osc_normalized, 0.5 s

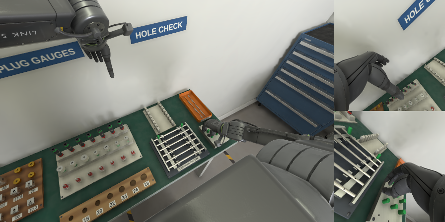R 351 -395 903, 9 1 -100, 100 2 9, 15, tips 13 26 105, 20 53 106, 5 53 105, -8 34 55, -18 33 50. L 562 -65 1278, 0 0 -100, -100 0 0, 81, tips 13 10 103, 18 -89 104, 3 -90 105, -11 -90 102, -24 -88 86. Base. Head -29 52. Camera 119 -39 1556, 54 -30 -79, -48 -88 0

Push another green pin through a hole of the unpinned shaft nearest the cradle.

[-0.216, -0.477, -0.056, 0.002, 0.026, 0.000, 0.64, 0.000, 0.000, 0.000, 0.000, 0.000, 0.000, 0.000, 0.000, 0.000, 0.000, 0.000, 0.000, 0.000, 0.000, 0.000, 0.000, 0.000, 0.000, 0.000, 0.000, 0.000, -1.00, 0.000, 0.000, 0.000, 0.000, 0.000, 0.000, 0.000, 0.000, 0.000, 0.000, 0.000, 0.000, 0.000, 0.000, 0.000, 0.000, 0.000, 0.000, 0.000, 0.000]
